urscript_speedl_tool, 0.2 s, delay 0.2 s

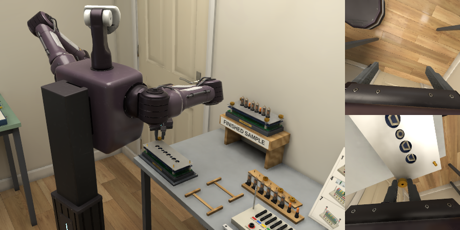R -58 852 1569, -7 95 30, -97 0 -24, 22. L -450 776 1741, 0 100 0, -77 0 64, 110. Base. Camera 1741, 0 42 91, 100 -1 0

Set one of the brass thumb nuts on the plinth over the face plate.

speedl(in_tool([0.000, 0.000, 0.000, 0.00, 0.00, 0.00]), a=5) # right
rq_move(168) # right
speedl(in_tool([0.000, 0.000, 0.000, 0.00, 0.00, 0.00]), a=5) # left
rq_move(0) # left
set_base([0.000, 0.000, 0.00])
